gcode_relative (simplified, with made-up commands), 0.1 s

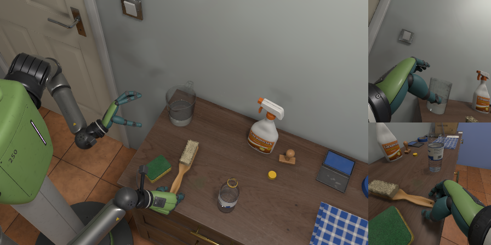R 498 82 835, 14 59 -79, 97 -23 0, 29, tips 15 17 124, 15 78 125, 6 43 75, -10 40 66, -22 39 60. L 330 322 976, 94 30 -16, 10 -71 -70, 95, tips 15 9 124, 21 -102 126, 4 -102 125, -13 -102 122, -28 -101 104. Camera 595 -401 2049, -7 54 -84, 99 14 1

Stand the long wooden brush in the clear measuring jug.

T1 G91 G1 X-0.1 Y0.3 Z-1.5 A0.0 B0.0 C0.0 S29.6
T2 G91 G1 X0.0 Y0.0 Z0.0 A0.0 B0.0 C0.0 S95.2
